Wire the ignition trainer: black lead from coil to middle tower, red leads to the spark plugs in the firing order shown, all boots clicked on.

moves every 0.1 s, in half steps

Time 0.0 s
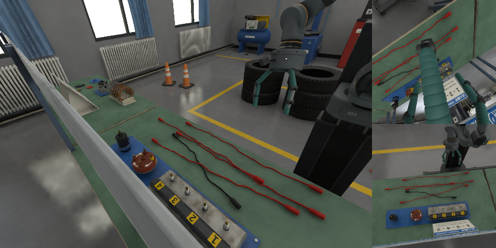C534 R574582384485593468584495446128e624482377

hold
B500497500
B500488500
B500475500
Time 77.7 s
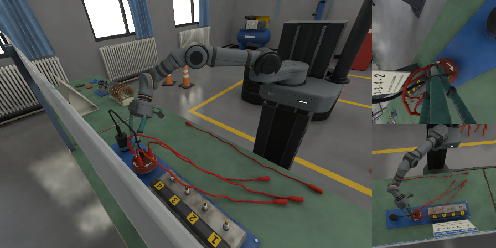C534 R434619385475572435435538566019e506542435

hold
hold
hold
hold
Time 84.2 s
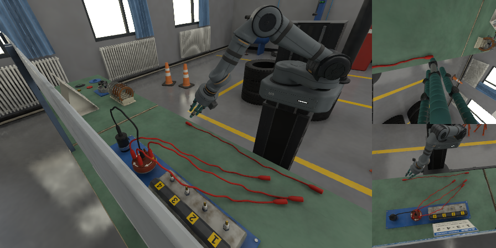C534 R501624455459581542409465478031e566517420

R494564537527486507500e505590511
R483570530520488505500e484584511
R481562522
R485544514
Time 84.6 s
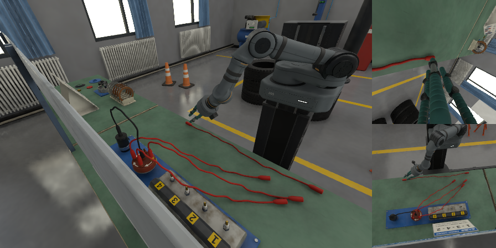C534 R499638462453573549412466466031e564534422

R493522506
hold
hold
hold
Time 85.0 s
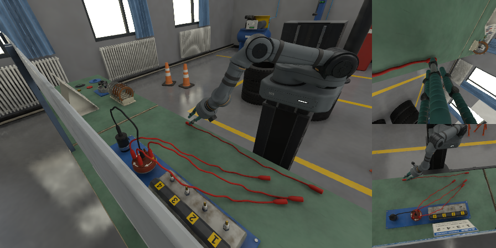C534 R498641463452573549412466466031e563537423

R490512509
R482524517501500502500
R479528520
R482526517
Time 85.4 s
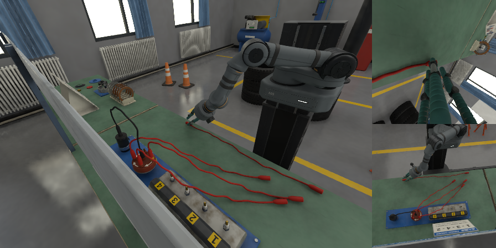C534 R495645466452572550413465466031e561542425

R487520514
R490514509
R495508505
hold
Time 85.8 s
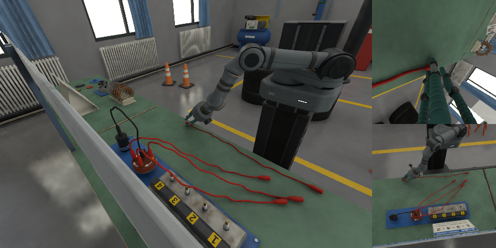C534 R492648468452572550413465466031e559546426

R500504500
hold
R500504500502500499468
hold
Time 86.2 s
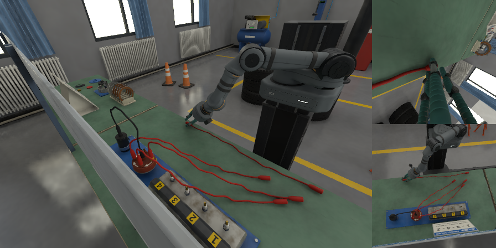C534 R492648468451572550413465466031e559546426

R501504502499500498500
hold
hold
hold
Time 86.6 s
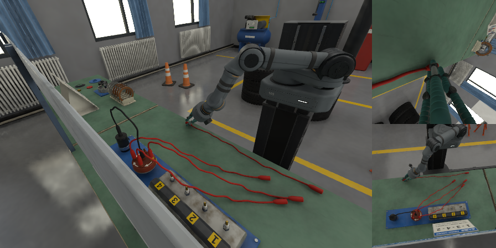C534 R492648468452572550413465466020e559546426

hold
hold
R500498500
R500492500
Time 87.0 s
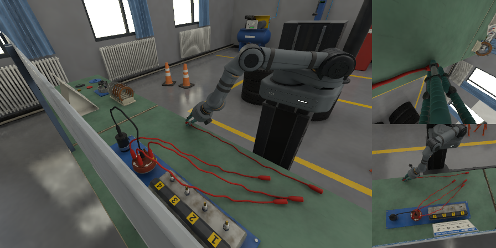C534 R492648468452572550413466466019e559546426

R500484500
R500472500
R500466500
R502478499
